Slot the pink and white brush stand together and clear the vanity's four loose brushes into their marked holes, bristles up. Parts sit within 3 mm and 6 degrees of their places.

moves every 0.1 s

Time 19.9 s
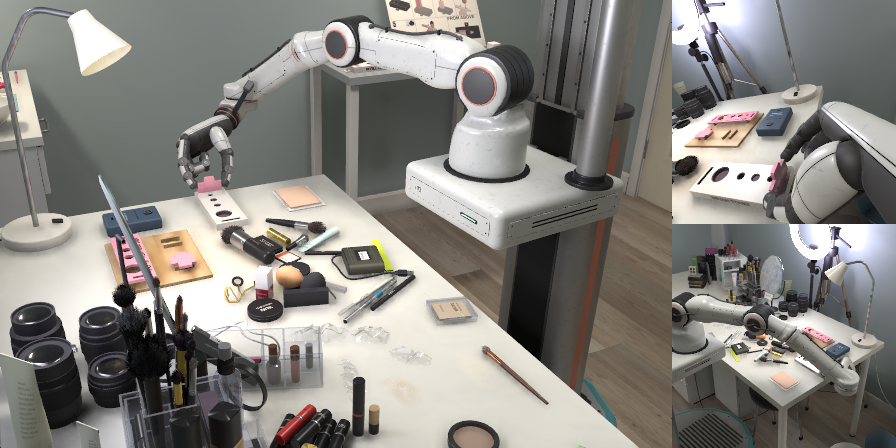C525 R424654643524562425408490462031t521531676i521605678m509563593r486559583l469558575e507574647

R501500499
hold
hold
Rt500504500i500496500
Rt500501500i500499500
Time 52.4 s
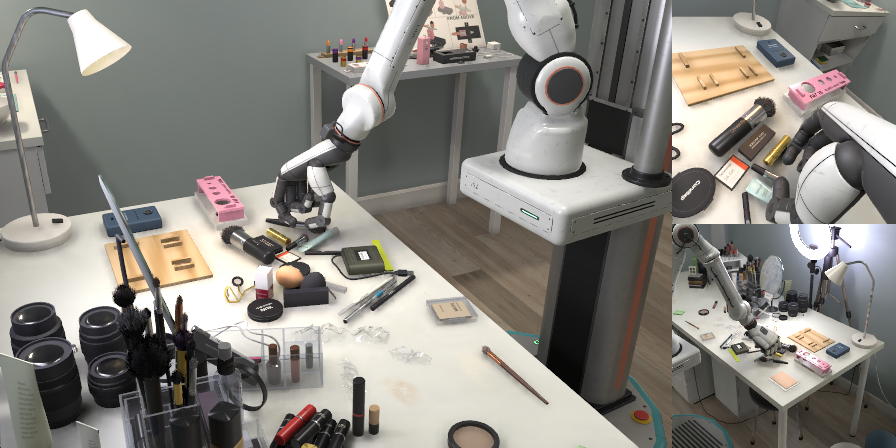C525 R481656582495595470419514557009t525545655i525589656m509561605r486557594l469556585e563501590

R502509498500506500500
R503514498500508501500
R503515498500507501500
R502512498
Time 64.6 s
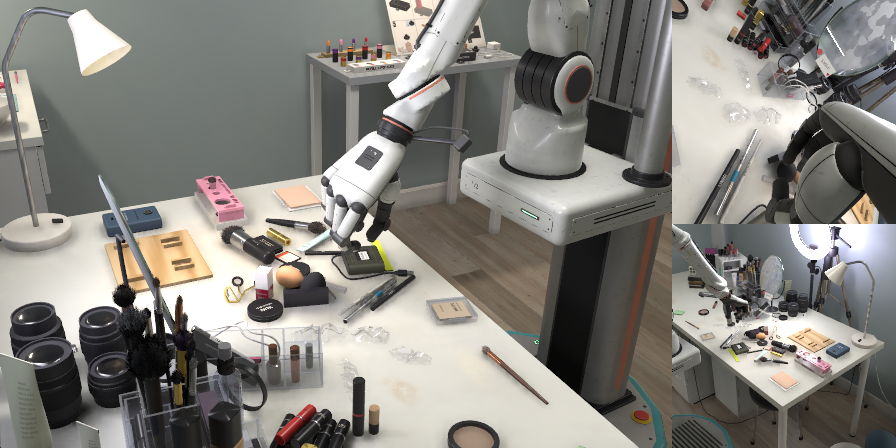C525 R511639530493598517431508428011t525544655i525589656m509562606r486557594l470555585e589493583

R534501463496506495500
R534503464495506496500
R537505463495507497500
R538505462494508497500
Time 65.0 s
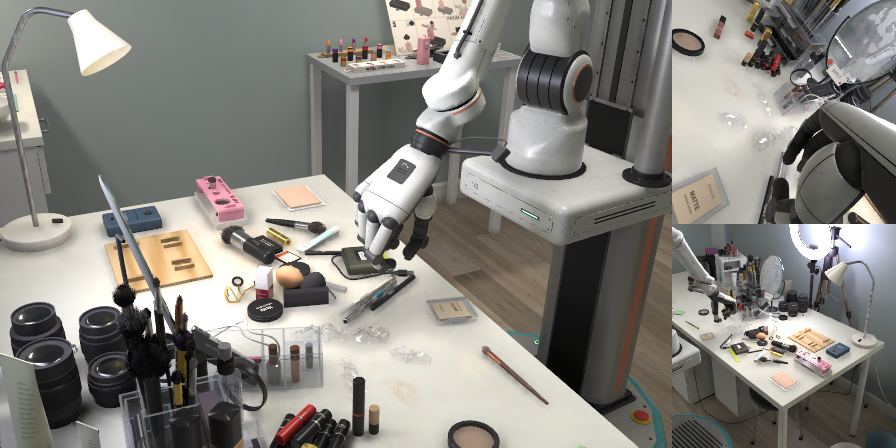C525 R526640515500599513425508434011t525544655i525589656m509562606r486557594l470555585e591493581

R539506458493509497500
R538507459493508497500
R535508462493508497500
R535510464493508498500
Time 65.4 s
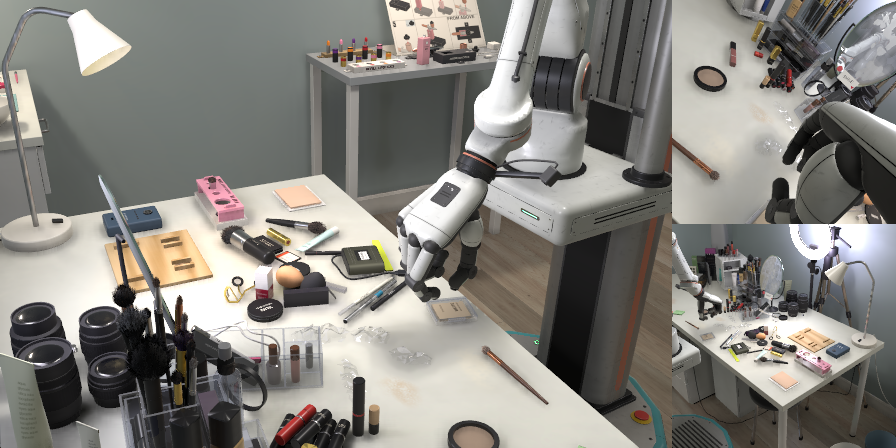C525 R542644496504600503417505444011t525544655i525589656m509562606r486557594l470555585e592494573

R536513465492508498500
R535515466492507498500
R533518469492506498500
R528519476493504498500
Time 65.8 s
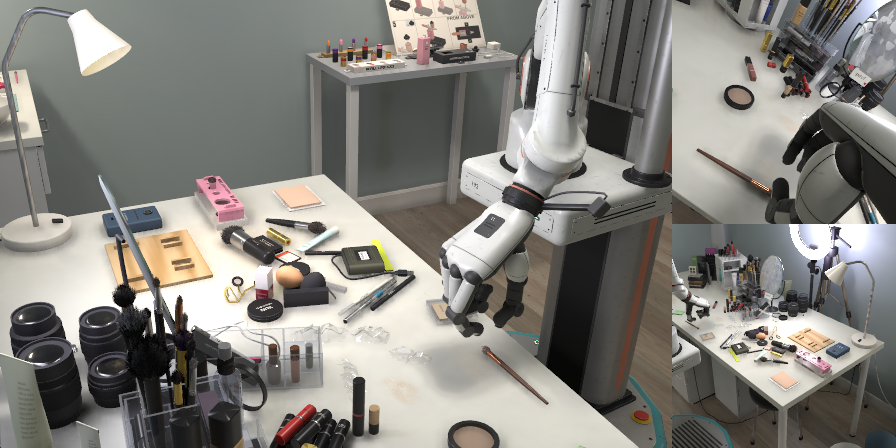C525 R557651481505600492412501452011t525544655i525589656m509562606r486557594l470555585e594498559

R519518485494503498500
R509513493
R503506498
hold
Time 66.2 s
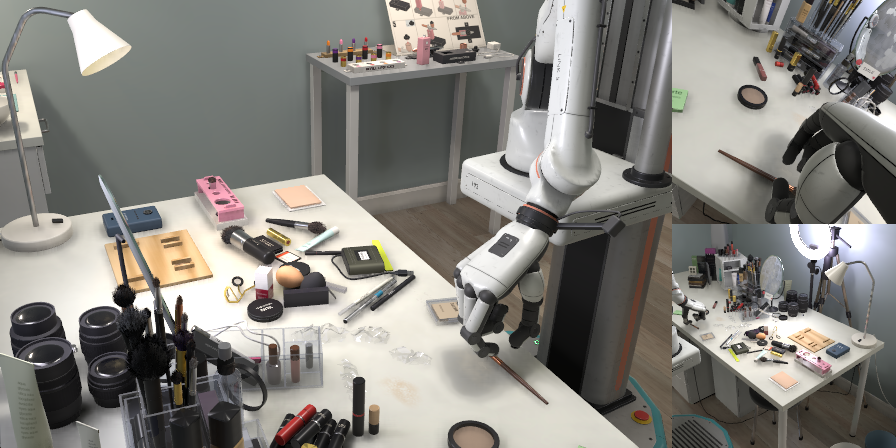C525 R561656477506599488411500454011t525544655i525589656m509562606r486557594l470555585e594502552

hold
hold
hold
R499500501
R498500502
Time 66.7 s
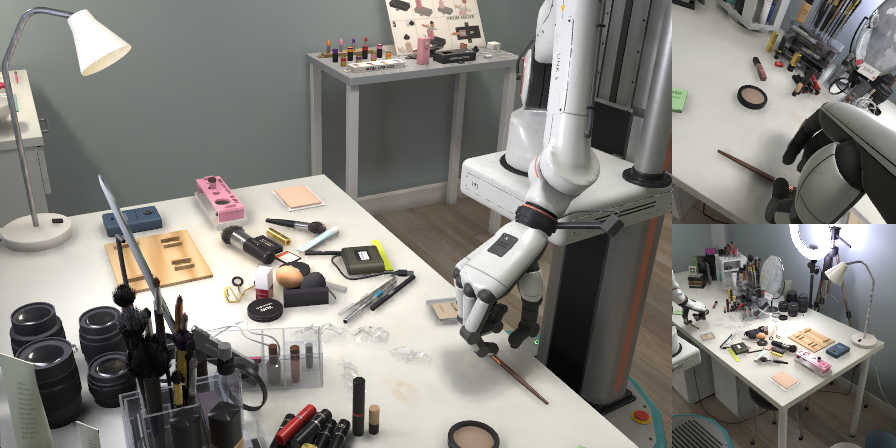C525 R561656477506599488411500454011t525544655i525589656m509562606r486557594l470555585e594502552

hold
hold
hold
R501509502t500504500i500496500
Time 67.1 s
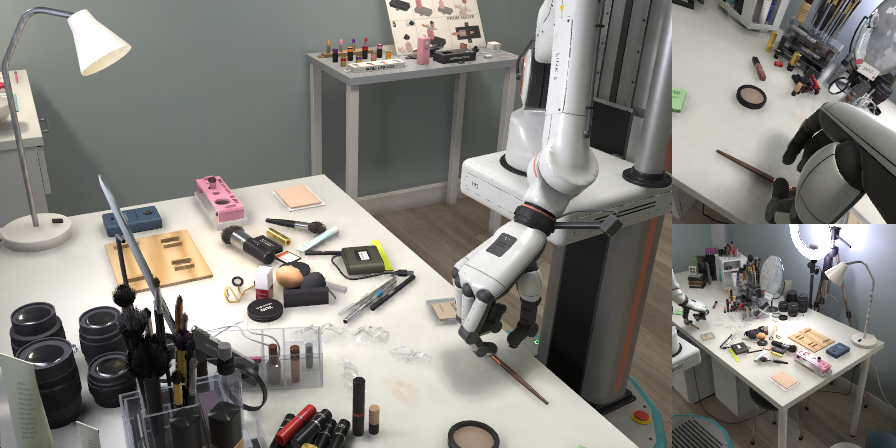C525 R561657478506599488411500454010t525544655i525589656m509562606r486557594l470555585e594502552

R502518503499500500500t500503499i500498499m500500499r500500499l501500499
R501519502t500502500i500498500m499500500r499500500l501500500
R500515502t500500499i500499500
R500508501t500502499i501497499m500500497r500501497l500501498
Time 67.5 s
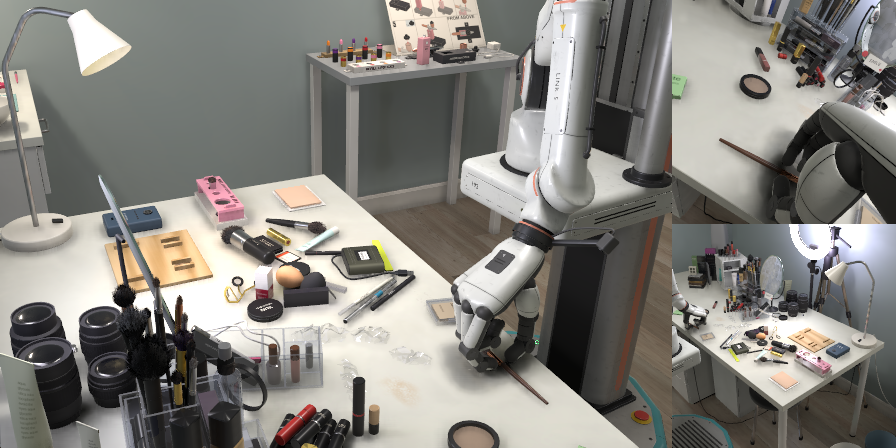C525 R561664478506599488411500454006t525547654i525586656m508562605r485557594l470555585e592506545

R500502501t500499500i500499500m501500500r500501500l500501500
Rt500501500i500498500m500500499r500500499l500500499
Rt500502499i500497499m500500496r500500496l501500496
Rt500501500i500499500l501501496
R500501501t500500501i500501501m500500503r500500503l500500502
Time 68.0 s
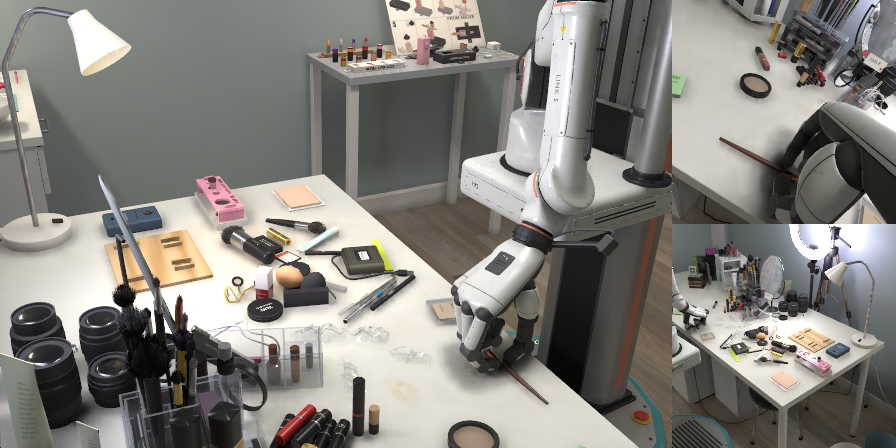C525 R561665478506599487411500454003t525549653i526583655m509562600r486557589l470556580e592506544

R500502501m500500503r500500503l500499504
Ri499502501m500500503r500500503l500500503
Ri499503501m500500502r500500501l501500501
Rt499499502i499503502r500500501
Rt499498502
Rt500501502i500499502
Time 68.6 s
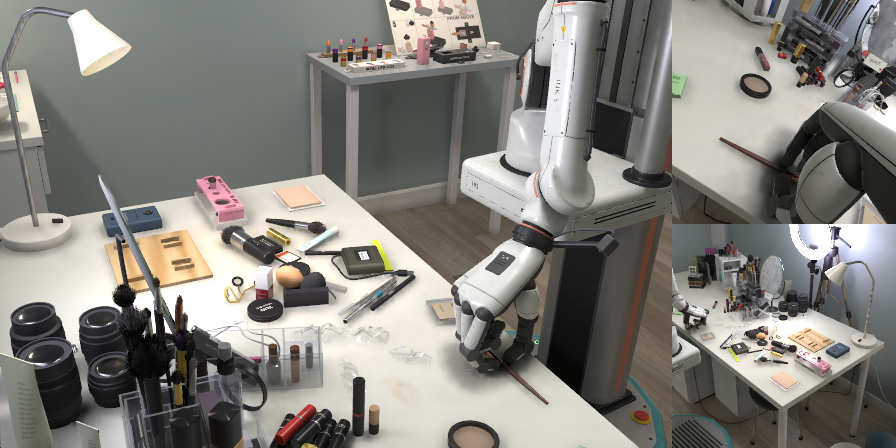C525 R561664478506599487411499454003t524549654i525585656m509561605r486557593l470556585e592506544

R500500501t500504501i500496501
R500498501
R500498501t500504500i501495500
Rt500504500i501494500
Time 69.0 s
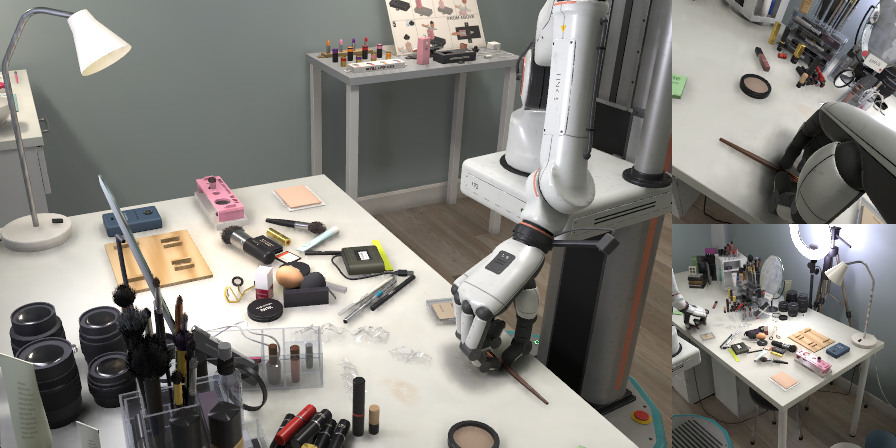C525 R561664478506599487411500454000t525553655i526581657m509561605r486557593l470556585e592506545

Ri501494500
Rt500499499i500499499
Rt500500499i500499498m500501499r500500499l500500499
Rm500501498r500500498l500500498
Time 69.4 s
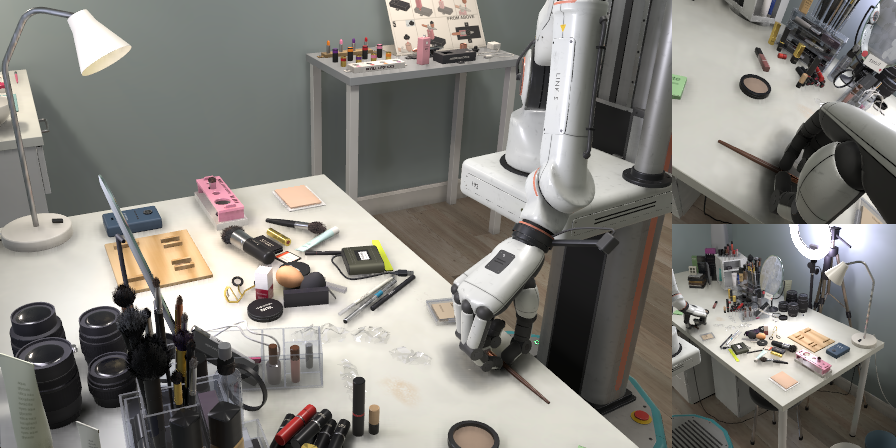C525 R561664478506599487411500454000t524553655i526578657m509562605r486557593l470556584e592506545

R500498501t500502500i500498500m500500497r500501497l500500498
R500497501l500500498
R500494501i500499500
R500492501t500501499m500500499
